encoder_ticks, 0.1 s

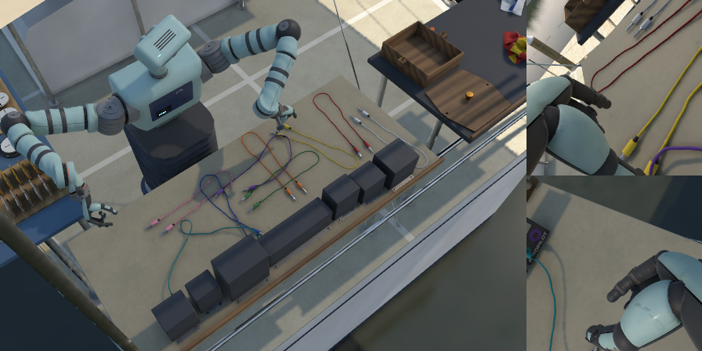R joints 96 131 -80 124 -88 63 -75, 436 -418 220, 56 66 -50, 17 -68 -71, 18, tips 13 18 105, 13 61 105, 5 37 62. L joints 126 77 -114 124 -131 126 -63, 426 317 121, 0 0 -100, 15 -99 0, 61, tips 13 10 103, 13 -89 104, 5 -37 62. Torso joints 170. Base. Camera 1358 -446 1628, -45 31 -84, 61 80 -3
3139,3537,1141,3462,1044,2765,1190,18,13,18,105,13,61,105,5,37,62,3482,2927,751,3457,562,3485,1335,61,13,10,103,13,-89,104,5,-37,62,170,0,0,2048

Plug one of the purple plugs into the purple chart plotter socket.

3139,3538,1141,3462,1045,2765,1189,19,13,18,105,13,61,106,5,37,62,3485,2930,756,3476,547,3467,1334,54,13,3,104,13,-82,105,5,-36,62,170,0,0,2048
